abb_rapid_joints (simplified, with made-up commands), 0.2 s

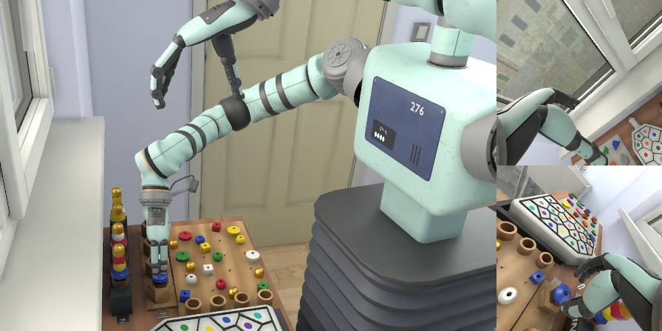R joints 43 45 -48 88 100 -66 -22, 485 -148 101, 0 0 -100, 29 96 0, 43, tips 13 12 104, 20 67 105, 6 67 105. L joints 124 57 -83 100 121 -98 101, 482 83 530, 0 0 -100, -100 0 0, 81, tips 13 10 103, 18 -89 104, 3 -90 105. Torso joints 313. Base. Camera 637 590 705, -36 -82 -45, -93 37 8
T_ROB_R: MoveAbsJ [43.3,45.3,-47.7,87.6,99.8,-66.0,-21.7], v10, fine, tool0;
T_ROB_R: g_MoveTo 42.8;
T_ROB_R: Set_thumb [13.0,11.6,104.3];
T_ROB_R: Set_index [20.2,67.2,105.0];
T_ROB_R: Set_middle [5.6,66.8,104.8];
T_ROB_L: MoveAbsJ [124.5,57.4,-83.2,100.0,121.5,-98.3,100.5], v10, fine, tool0;
T_ROB_L: g_MoveTo 80.6;
T_ROB_L: Set_thumb [12.7,10.3,103.3];
T_ROB_L: Set_index [17.8,-89.1,104.2];
T_ROB_L: Set_middle [3.4,-89.6,105.2];
Set_torso [312.7];
Set_base [0.0,0.0,0.0];

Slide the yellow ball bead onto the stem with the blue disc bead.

T_ROB_R: MoveAbsJ [43.1,49.3,-46.7,94.3,100.1,-67.2,-15.7], v150, fine, tool0;
T_ROB_R: Set_thumb [13.1,11.0,104.3];
T_ROB_R: Set_index [20.2,66.7,105.0];
T_ROB_R: Set_middle [5.6,66.4,104.8];
T_ROB_L: MoveAbsJ [124.5,57.3,-83.2,100.0,121.5,-98.4,100.6], v10, fine, tool0;
Set_base [-0.1,0.0,0.0];
